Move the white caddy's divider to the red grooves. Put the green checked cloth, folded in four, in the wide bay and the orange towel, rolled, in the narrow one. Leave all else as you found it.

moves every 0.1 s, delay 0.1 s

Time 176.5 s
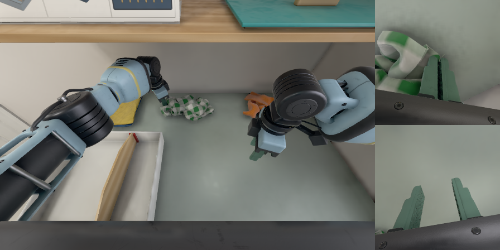C552 R553601295501600501467501406040e625552271 L475627373516598508451501587003e446562295 E500552

L506491493508512507500
L508488492508512507500
L508487492508513507500
L508488493508513507500
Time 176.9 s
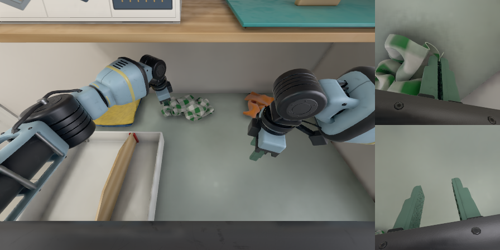C552 R553601295501600501467501406040e625552271 L478624370508598517467486593003e434563295 E500552

L507489492508512507500
L508488492508512507500
L510488489507511506500
L513489484506509505500
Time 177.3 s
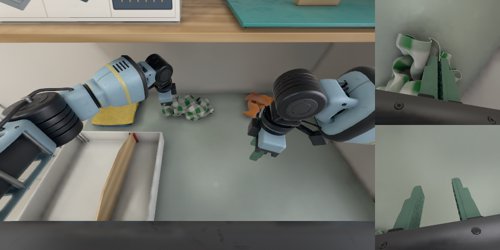C552 R553601295501600501467501406040e625552271 L482618366502595530490470595003e427561295 E500552

L515490477506507504500e489494499
L519490471505505502500e491494499
L521490465504502501500e496497500
L522491461503500501500e499498500
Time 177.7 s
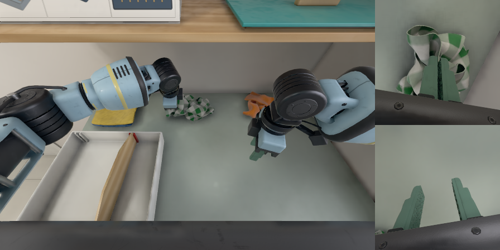C552 R553601295501600500467501406040e625552271 L488614357500593537500463593003e424559294 E500552

L523492460503500500500
L523491461503500500500
L516495473502500500500
hold
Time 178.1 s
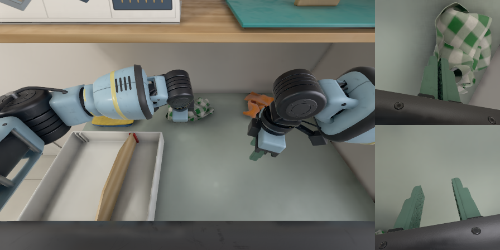C552 R553601295501600500467501406040e625552271 L499610338500590543500457590003e425559295 E500552

hold
hold
L500500500
hold
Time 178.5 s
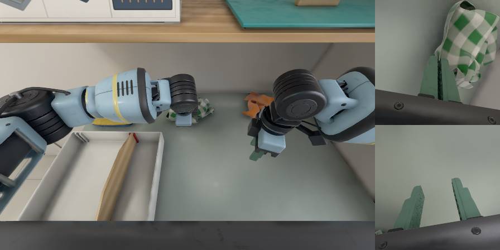C552 R553601295501600500467501406040e625552271 L500610337500590543500457590003e425559295 E500552

B494497500
B483493500
B470488500
B460483500
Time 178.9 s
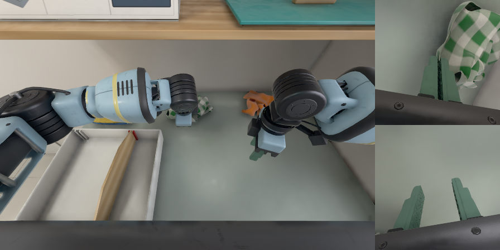C552 R553601295501600500467500406040e625552272 L500610337500591542500458591003e425559295 E500552

B452479500
B446477500
B443476500
B443476500
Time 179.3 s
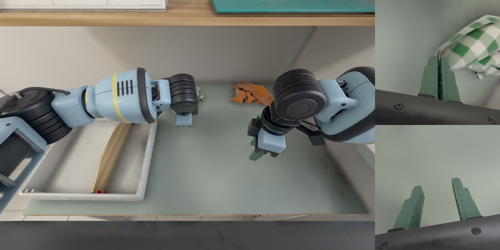C552 R553601295501600500467501406040e624552274 L500610337500590543500457590003e424559298 E500552

B446477500
B451479500
B459483500
B469487500
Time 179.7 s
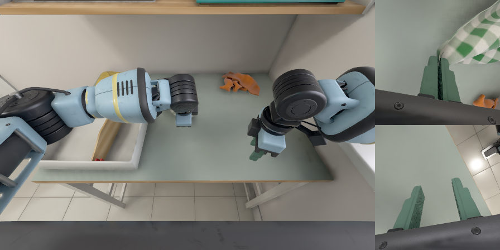C552 R553601296501600501467501406040e624552274 L500609337500590543500457590003e424559298 E500552

B480492500
B491496500
hold
hold
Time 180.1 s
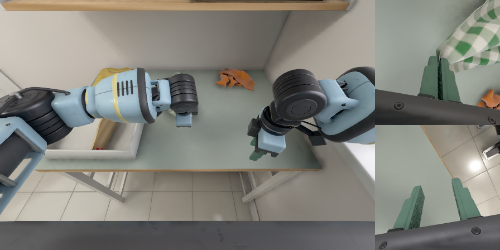C552 R553601295501600501467501406040e625552271 L500609337500590543500457590003e425559295 E500552

hold
hold
hold
hold
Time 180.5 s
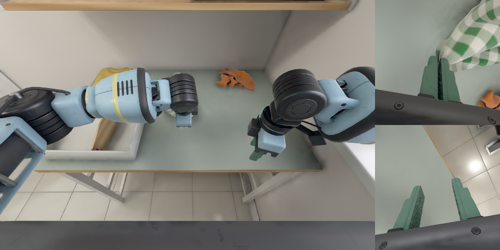C552 R553601295501600501467501406040e625552271 L500609337500590543500457590003e425559295 E500552

hold
R502501506500495500500 L498479495502505500500
R504503511500490500500 L496458489503510499500
R504503513500489500500 L495450487504512499500
R504503513500489500500 L496452487504512500500
